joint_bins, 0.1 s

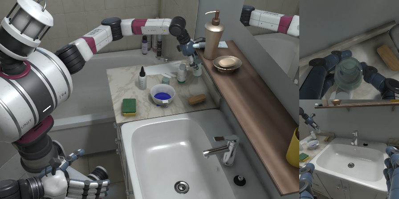R joints 144 70 46 131 -23 -14 32, 482 -110 321, 38 88 -28, 92 -39 0, 126, tips 0 -75 145, 23 74 147, 0 74 147, -23 74 147. L joints 129 105 69 88 76 72 -88, 425 748 146, 43 22 -87, 32 -94 -9, 32, tips 0 25 144, 23 -4 146, 0 -25 146, -23 -17 147. Torso joints 199. Camera 893 -461 1084, -38 62 -68, 85 53 1

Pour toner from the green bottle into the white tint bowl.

128 128 128 128 128 128 128 255 128 128 128 128 128 128 128 128 128 128 128 128 128 128 135 133 125 138 116 35 128 128 128 128 128 128 128 128 128 128 128 128 128
